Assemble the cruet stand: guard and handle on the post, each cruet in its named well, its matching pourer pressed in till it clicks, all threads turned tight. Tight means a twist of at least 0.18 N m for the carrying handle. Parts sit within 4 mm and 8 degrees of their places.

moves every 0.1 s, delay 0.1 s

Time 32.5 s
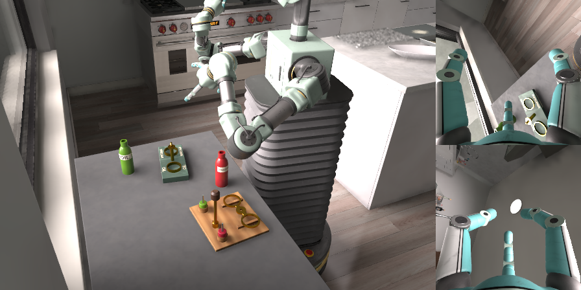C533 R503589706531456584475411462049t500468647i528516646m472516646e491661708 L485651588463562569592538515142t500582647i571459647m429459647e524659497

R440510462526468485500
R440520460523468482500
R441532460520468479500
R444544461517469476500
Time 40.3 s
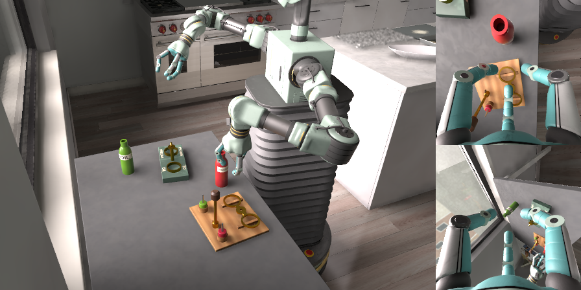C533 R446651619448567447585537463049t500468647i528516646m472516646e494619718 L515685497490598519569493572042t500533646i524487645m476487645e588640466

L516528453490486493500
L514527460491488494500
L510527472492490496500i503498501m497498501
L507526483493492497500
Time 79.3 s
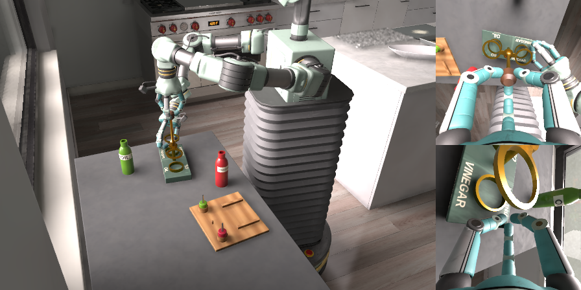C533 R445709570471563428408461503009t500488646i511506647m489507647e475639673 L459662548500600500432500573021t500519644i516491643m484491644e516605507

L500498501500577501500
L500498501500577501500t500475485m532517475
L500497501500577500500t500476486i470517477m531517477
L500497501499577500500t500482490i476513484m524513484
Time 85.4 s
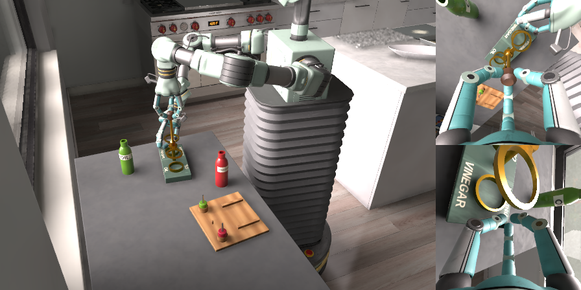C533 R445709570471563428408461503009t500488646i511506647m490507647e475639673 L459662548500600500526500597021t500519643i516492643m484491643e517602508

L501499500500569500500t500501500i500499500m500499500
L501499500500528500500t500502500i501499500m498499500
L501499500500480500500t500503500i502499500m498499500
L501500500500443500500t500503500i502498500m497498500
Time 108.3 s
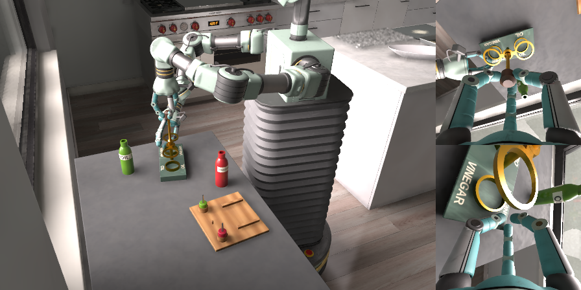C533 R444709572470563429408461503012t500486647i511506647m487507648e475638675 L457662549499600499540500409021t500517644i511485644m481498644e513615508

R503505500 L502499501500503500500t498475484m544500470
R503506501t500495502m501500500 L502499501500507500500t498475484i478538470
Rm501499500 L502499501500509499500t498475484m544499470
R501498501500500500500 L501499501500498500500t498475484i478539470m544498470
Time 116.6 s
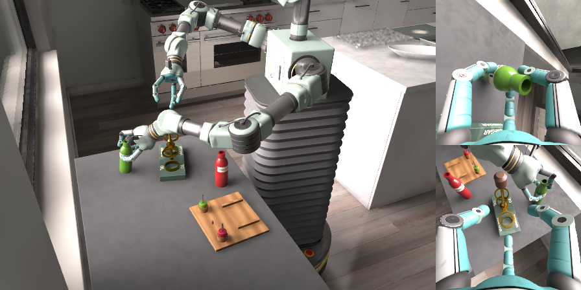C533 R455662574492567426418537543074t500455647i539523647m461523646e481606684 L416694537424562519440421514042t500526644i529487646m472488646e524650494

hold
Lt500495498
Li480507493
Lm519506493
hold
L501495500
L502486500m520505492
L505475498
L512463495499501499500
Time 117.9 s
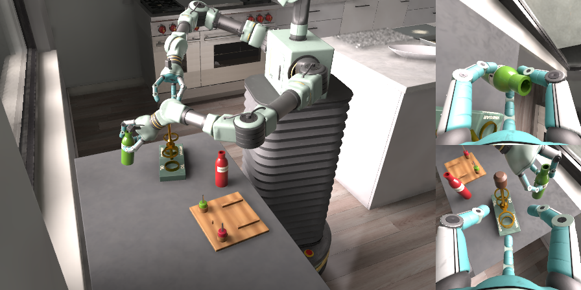C533 R455662574492567426418537543074t500455647i539523647m461523646e481606684 L424679533425563520439422517042t500526644i529487646m472488646e532639485

L557464492499504498500
R501499501 L558468505499505498500
L556471514500505498500
L552477518500504498500
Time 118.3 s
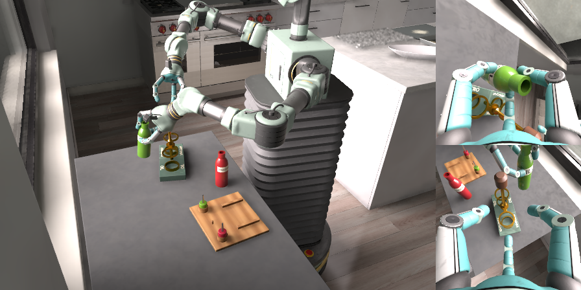C533 R455662574492567426417537543074t500455647i539523647m461523646e481606684 L442667530427565523439424521042t500526644i529487646m472488646e545633476

L545484517500503498500i479506492m520504492
L534497513499503498500
L523508509499503498500e508501496
L513514506e504504498
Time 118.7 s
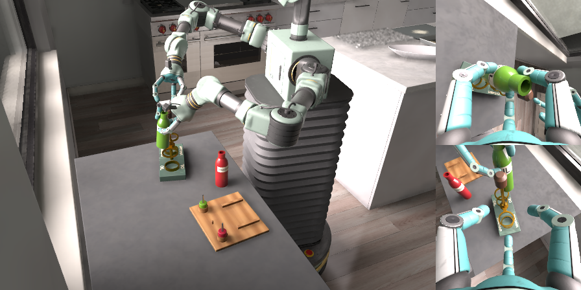C533 R455662574492567426418537543074t500455647i539523647m461523646e480606684 L456663535429566526438425523042t500526644i529487646m473488645e551631473

L507513504e501504499
Li478505492
Lm521504493
L501499501
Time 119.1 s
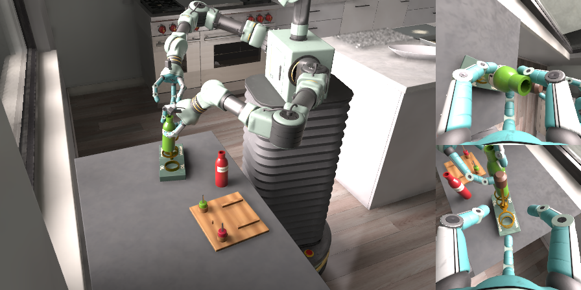C533 R455662574492567426418537543074t500455647i539523647m461523646e480606684 L459668536431567526438426524042t500526644i529487646m472488645e552632473

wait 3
Lm522504492
L501498502
hold
L501498502t500496499i479505492
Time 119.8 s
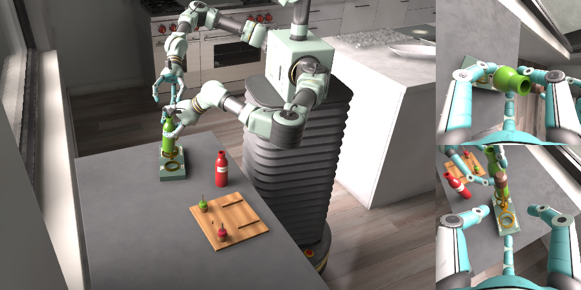C533 R455662574492567426418537543074t500455647i539523647m461523646e481606684 L459668536431567526438426524042t500525644i529486646m472487646e552632473

hold
Lm522504492
Li478505492
hold
L500498501500500499500
L498499502498500494500m522504492
L497500502497500491500
L497501502
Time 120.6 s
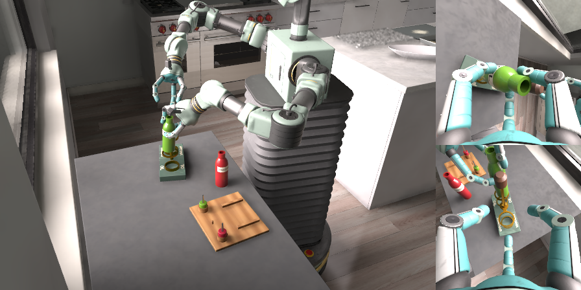C533 R455662574492567426418537543074t500455647i539523647m461523646e481606684 L458668536432568526436427524042t500525644i529486646m473487646e551632474

Lt500497499
L501500501m522503492
L502499501500500499500
hold
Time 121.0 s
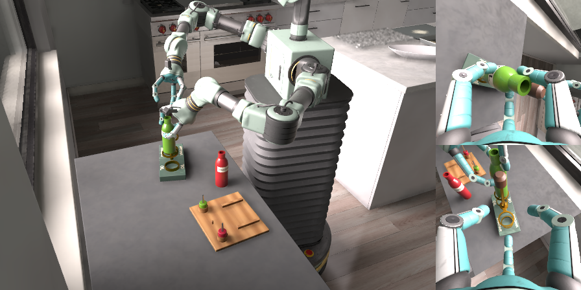C533 R455662574492567426418537543074t500455647i539523647m461523646e481606684 L457669536436573525432432526042t500525644i529486646m473487646e548630475

Lm521503492
hold
hold
L501498502499500500500m522504492
L501499503497500499500
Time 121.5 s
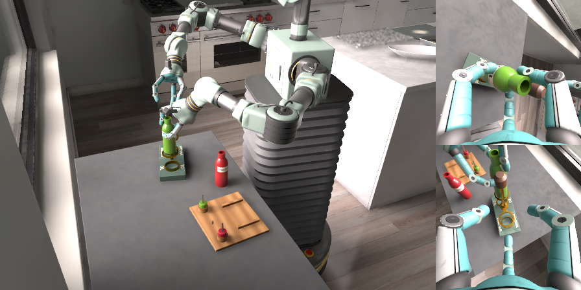C533 R455662574492567426418537543074t500455647i539523647m461523646e481606684 L457669536437574525431432526042t500525644i529486646m473486646e547630475

L501501503496500498500
L501503503i478504492
L501504502499500499500
L501505501
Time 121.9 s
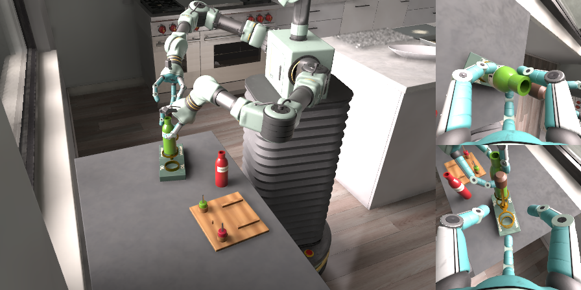C533 R455662574492567426418537543074t500455647i539523647m461523646e481606684 L457671537438576523430434528042t500525644i529485646m473487646e546629476

L501505501t500498499m522503492
L502505501
L502505501
L503505501
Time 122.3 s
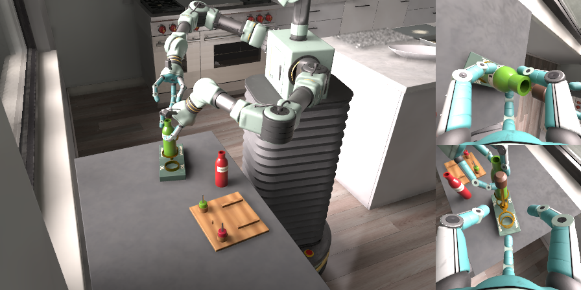C533 R455662574492567426418537543074t500455647i539523647m461523646e481606684 L457673537438575523430434528043t500525644i529485646m473486646e546630476

L503504501
hold
hold
hold
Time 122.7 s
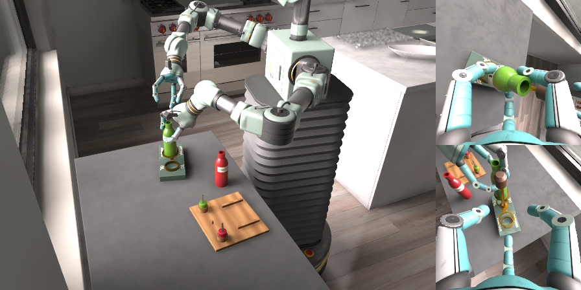C533 R455662574492567426418537543074t500455647i539523647m461523646e481606684 L458674537438575523430434528043t500525644i529485646m473486646e546631476

L501503502i477504492
L501509502
L501517502
L501521501
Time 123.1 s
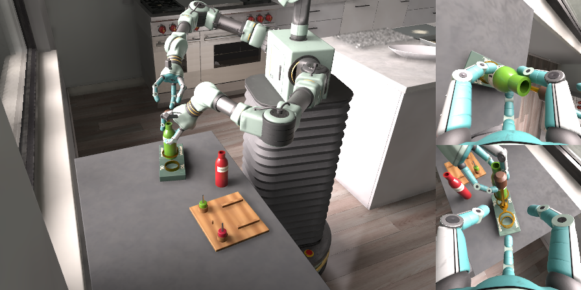C533 R455662574492567426418537543074t500455647i539523647m461523646e481606684 L458677537438575523430434528043t500525644i529485646m473486646e546633476

L501522501
L502520501
L502517502
L501514501t500499500
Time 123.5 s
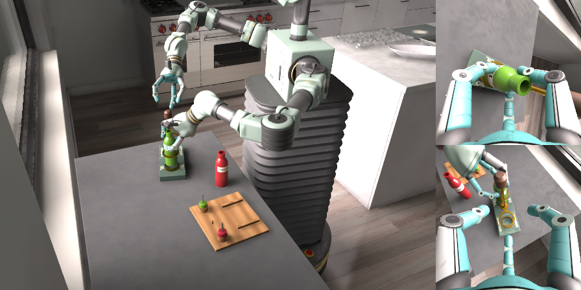C533 R455662574492567426418537543074t500455647i539523647m461523646e481606684 L458684537439576523430434528043t500525644i529485646m473486646e546636476

L501511501
L501507501
L501503501
hold
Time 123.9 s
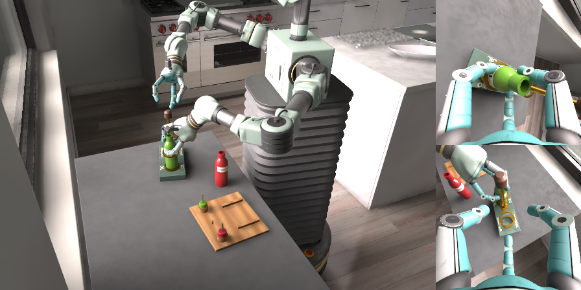C533 R455662574492567426418537543074t500455647i539523647m461523646e481606684 L458688537438575523430434528043t500526644i529485646m473486646e546639476

hold
Li482503494m516503495
Lt500499500i494501499m506501499
Lt500501500i501500500m499500500
Lt500502500i502499500m498499500
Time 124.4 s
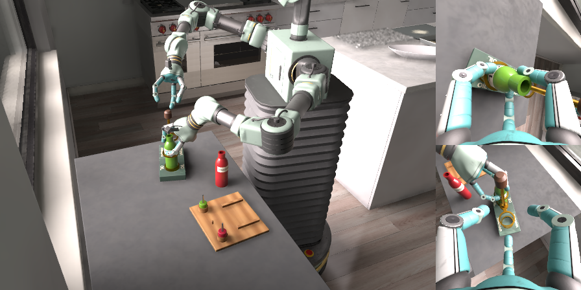C533 R455662574492567426418537543074t500455647i539523647m461523646e481606684 L458689537438575523430434528045t500527645i530485646m471487646e546639476

Lt500504500i502498500m498498500
Lt500505500i503497500m497497500
Lt500508501i504496500m496496500
Lt500507501i502497500m497496500
Lt500506501
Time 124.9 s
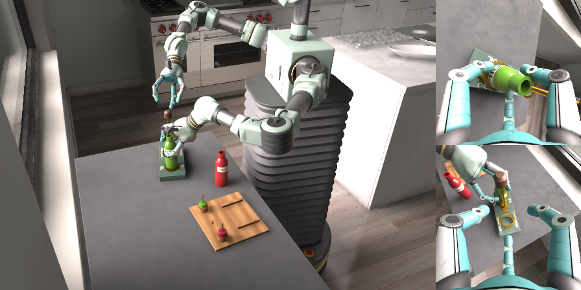C533 R455662574492567426418537543074t500455647i539523647m461523646e481606684 L458689537439576523430434528057t500534645i534482646m467483646e546639476

Lt500504501
R503498500 L501497501t500504501i501499500m498498500
R508497494500497503500 L502488501e497490501
R514495486500493506500 L504478499499500498500t500497500i497501500m503501500e498484500
R523493477500489509500 L508468491498500494500t500492500i493503500m507504500e500475498
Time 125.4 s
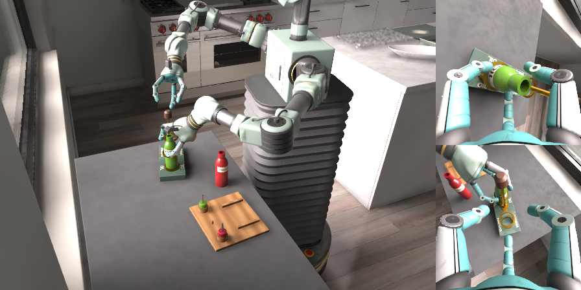C533 R456662573492567426416536542074t500455647i539523647m461523646e480606682 L458687537439576523430434528063t500539646i534481646m465480646e546637476

R529490470500486512500 L514465481496500489500t500496499i494503499m505503499
R535489464500484513500 L522476465495500485500t500498500i498501500m501501500
R536489462501483514500 L529492452494499483500t500496500i497502500m503502500
R537490461500482515500 L533505443493499482500t500497501i497502501m503501501
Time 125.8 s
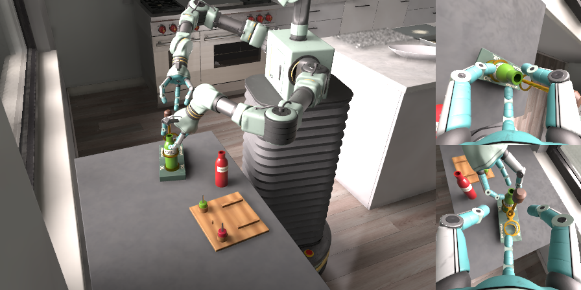C533 R466659563495566425407524527074t500455647i539523647m461523646e480601673 L463678529448584519422445531052t500534646i529483646m470483646e550628474

R537491461500482515500e502488461 L534510440493499481500t500496501
R537494461499482515500 L533511440493500481500t500497500i497502500m503502500
R537497462499483515500 L533511441493500481500t500494498i493504498m507504498
R537502462499483515500 L533511442493500481500t500499500i499501500m502501500
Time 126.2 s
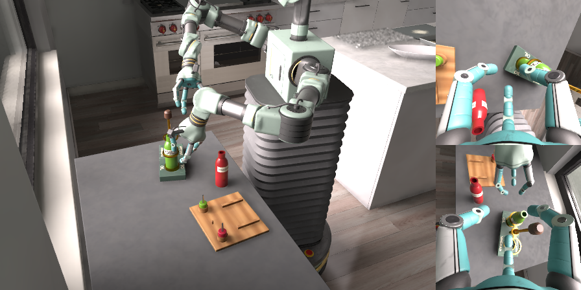C533 R478657549499566425400507507074t500455647i539523647m461523646e482597660 L475682509468594512412465533043t500529647i526485647m474485646e558626471

R536506463498483515500 L532511443493499482500
R535511463498482515500 L530512448493499483500
R535515464498482515500 L526514455493499485500
R535518464498483515500 L519518467494500487500
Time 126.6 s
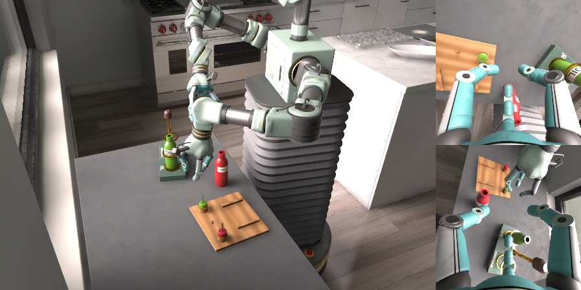C533 R490659536503565424401489487074t500455647i539523647m461523646e484596646 L486687490488599505407487534040t500529647i524486647m476486646e562625470

R534519465497483515500 L512522479495500489500
R532521468497484515500 L507521490497500493500
R528523473497484514500 L504517496498500496500
R521525481498487512500 L502510500
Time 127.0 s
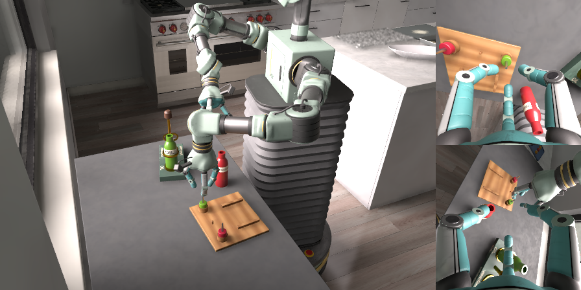C533 R501666524507563423409472468074t500455647i539523647m461523646e486601632 L490694482499600501406499534041t500529647i525486647m476486646e560626470

R515525488498490510500
R508521495498493506500
R505516499499496504500
R502509501
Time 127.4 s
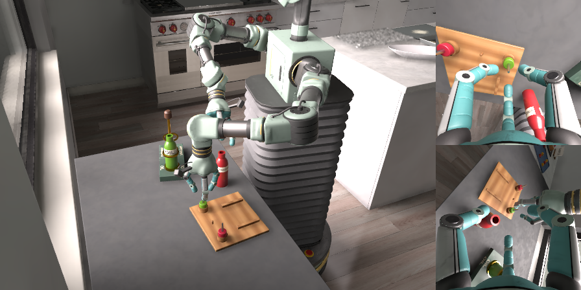C533 R505674520510562423417462459074t500455647i539523647m461523646e485608628 L491696482500600500406500535041t500529647i525486647m476486646e560627470

hold
hold
hold
hold
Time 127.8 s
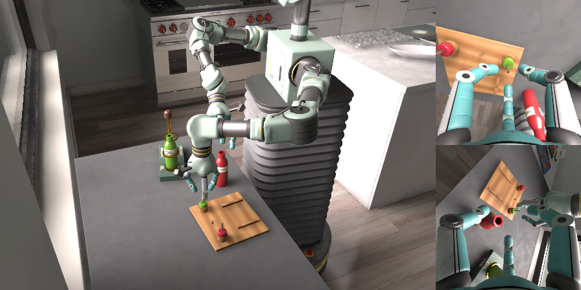C533 R505676519510563423418461458074t500455647i539523647m461523646e485609628 L491696482500600500406500535041t500529647i525486647m476486646e560627470

R502499502 L501498501
R502503502
R502510502
R502520502
R502528502
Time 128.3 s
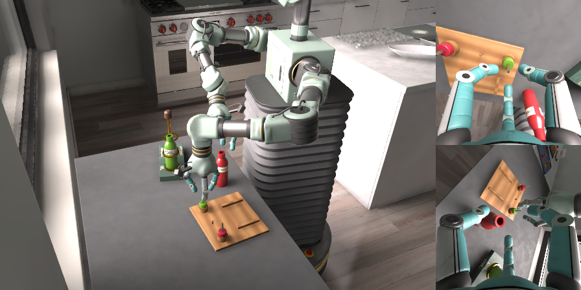C533 R505679520510563423418461458074t500455647i539523647m461523646e484613627 L491696482500600500406500535041t500529647i525486647m476486646e560627470

R502532502
R502532502
R502527502499500500500t500502500i498499500m502499500
R502522502t500507499i491495499m509495499
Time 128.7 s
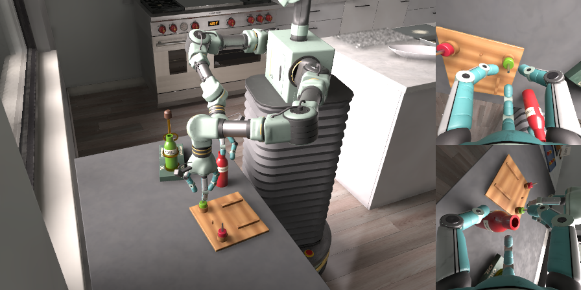C533 R506689520510563423418461458074t500455647i539523647m461523646e482622627 L491696482500600500406500535041t500529647i525486647m476486646e560627470

R502514501t500503500i497498500m503498500
R501507501500500500500t500509498i489494498m511494498
Rt500498500i503502500m497502500
hold
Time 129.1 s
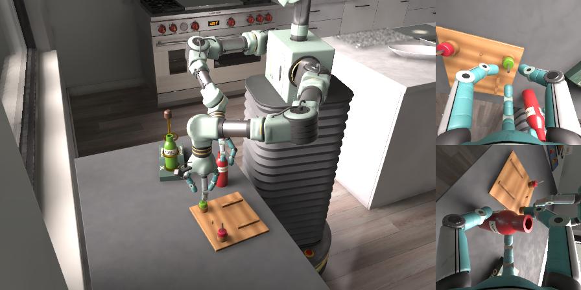C533 R506694520510562422418461458057t500462646i531518645m469518645e482629628 L491696482500600500406500535041t500529647i525486647m476486646e560627470

Rt500506501i496497501m504497501
Rt500511501i491494501m509494501
Rt500511500
Rt500512500i490494500m510494500
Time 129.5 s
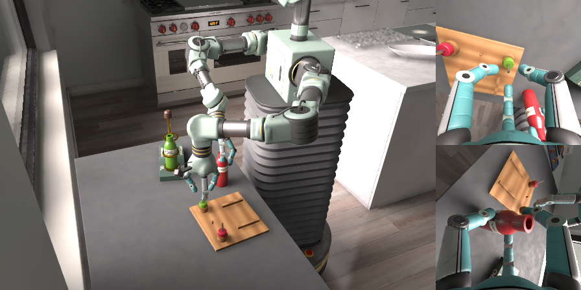C533 R506694520510562422418461458050t500467647i529516647m471516647e482629627 L491696482500600500406500535041t500529647i525486647m476486646e560627470

Rt500504498i496498498m505497498
Rt500509496i489494495m512493494
Rt500514493i482490491m519488490
Rt500516494m520488491
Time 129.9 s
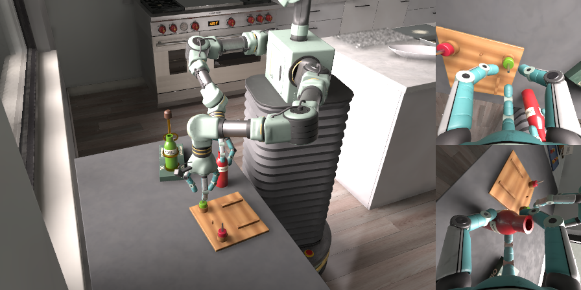C533 R506694520510562422418461458045t500469646i525514645m473516646e482629627 L491696482500600500406500535041t500529647i525486647m476486646e560627470

Rt500515495i485492494m518488492
Rm518487492
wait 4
Ri486492495m517486491
R501498502
hold
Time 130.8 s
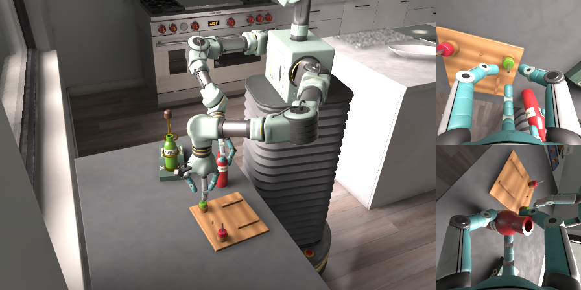C533 R506694520510562422418461458045t500469646i525514645m473516646e482629627 L491696482500600500406500535041t500529647i525486647m476486646e560627470

hold
R501489503
R500479505500501500500
R496467513501504500500e500467508
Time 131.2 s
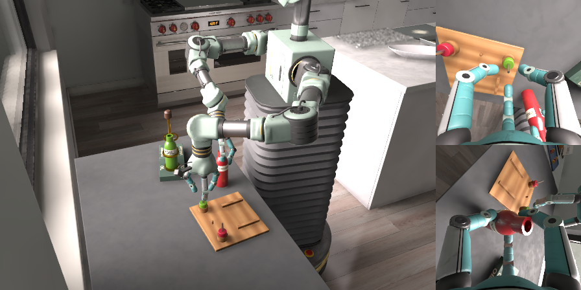C533 R505692520510562422418461458044t500469646i524514645m473515646e482626628 L491696482500600500406500535041t500529647i525486647m476486646e560627470

R491462524502506500500i487493496m517486492
R483464539502508500500
R477469550503509500500
R472474557503510499500
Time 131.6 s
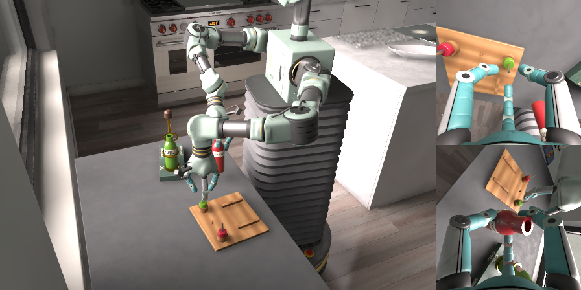C533 R500680530503564423415462464044t500468646i524514645m472515646e480615638 L491696481500600500406500535041t500529647i525486647m476486646e560627470

R469475557502510499500
R465476554502510500500
R461476551502510500500m518485491
R457476548502510500500e508468544
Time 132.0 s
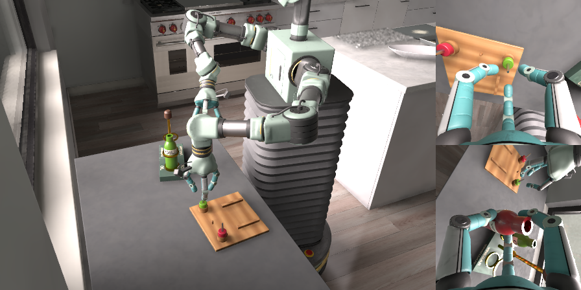C533 R487672548495566425411463474044t500468646i524514645m472515646e478606656 L491696482500600500406500535041t500529647i525486647m476486646e560627470

R455476545501510500500e511467539
R452476540501510500500
R450478533501510501500
R451482522501510501500
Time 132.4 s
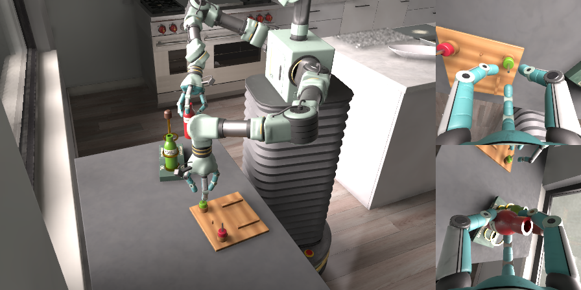C533 R471665562486567427408464484044t500468646i524514645m472514646e482595669 L491696482500600500406500535041t500529647i525486647m476486646e560627470

R455488511500509501500t499516494i489493496
R464500504500508500500
R475511501500507500500
R487517501
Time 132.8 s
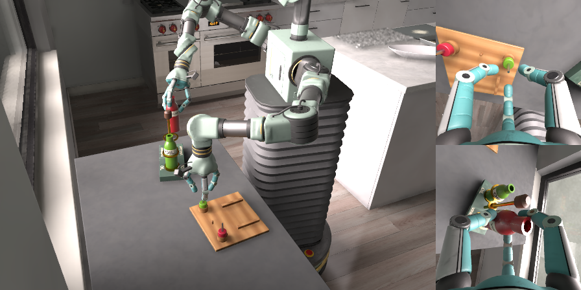C533 R457664564479567429407464492044t500468646i524514645m472514646e483594669 L491696481500600500406500535041t500529647i525486647m476486646e560627470

R495514501
R500509501
hold
Rt499516494i490493496
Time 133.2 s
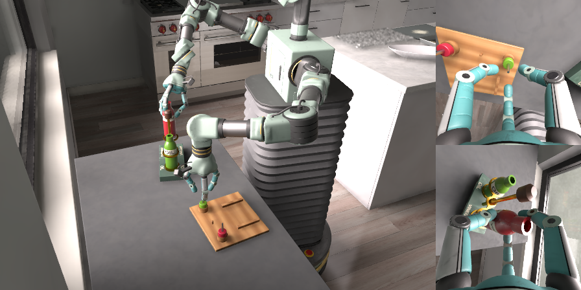C533 R455668564478568430407463494044t500468646i524514645m472514646e481597668 L491696482500600500406500535041t500529647i525486647m476486646e560627470

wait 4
Rt499517494i491493497
hold
hold
R503500501500501500500
R503502500501501500500
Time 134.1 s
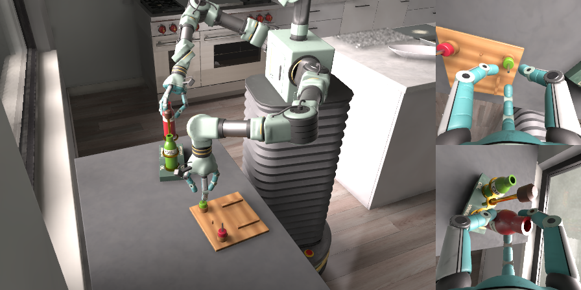C533 R455668564478567430407463494045t500468646i524513646m472515646e481597668 L491696482500600500406500535041t500529647i525486647m476486646e560627470

R503505500
R502506501501500499500t499516494i491494497m519485490
R501506502
R501506502
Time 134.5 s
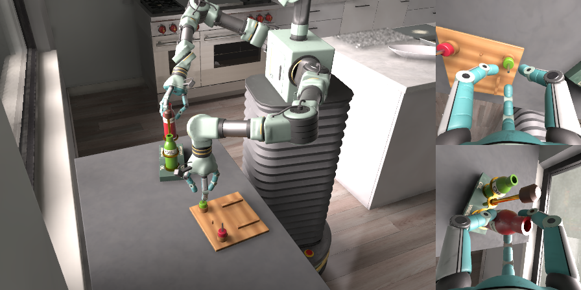C533 R455670564477568431407464495045t500468646i525513646m472515646e481598667 L491696482500600500406500535041t500529647i525486647m476486646e560627470

R502506501
R502506501
R502504501
Re500500496
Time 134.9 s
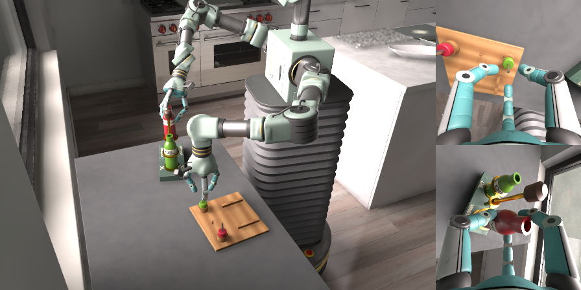C533 R455672564478569431407464494045t500468646i525513646m473515646e480600667 L491696482500600500406500535041t500529647i525486647m476486646e560627470

Rt499516494i492494497m518484490
R502499502
hold
hold
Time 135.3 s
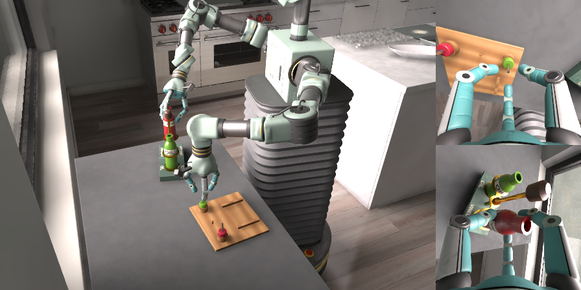C533 R455673564478569431407464494045t500468646i525513646m473514646e480600666 L491696482500600500406500535041t500529647i525486647m476486646e560627470

R501505502t499527488i481488491m528479482
R501511502t499536481i470482482m538474471 L501499501
R501518501t499536480i469481481m539473470 L500504501
R500522501t499536480 L500510501
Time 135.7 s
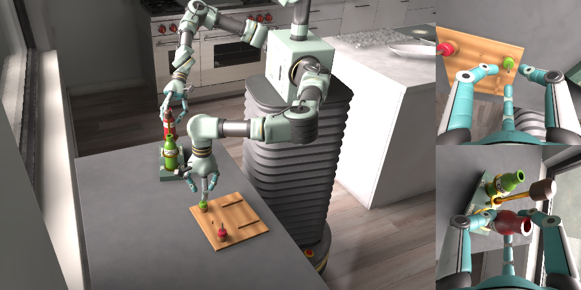C533 R455676564478569431407464494043t500469646i523513645m473515646e479603667 L491696481500600500406500535041t500529647i525486647m476486646e560627470

R500523501t499535481 L500517501
R500523502t499534482i471482482m539472469 L500521501
R501519502 L500522501
R502516502 L501521501t500497500i498501500m502501500
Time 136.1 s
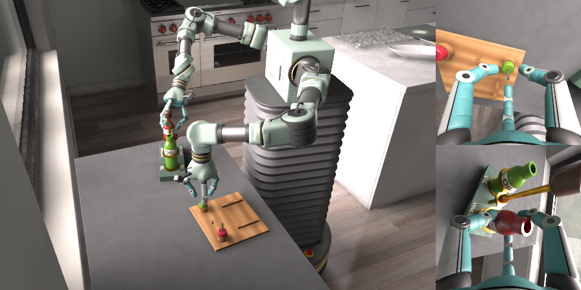C533 R455684564478569431407464494043t500470645i523513645m473515646e477609667 L490702481500600500406500535041t500529647i525486647m476486646e559629470

R502511501 L501517501t500493498i492504498m507504498e493506503
R502508501 L501512501t500498500i498501500m502501500
L501506501t500493498i491505497m509505497
Lt500502501i502499501m498499501
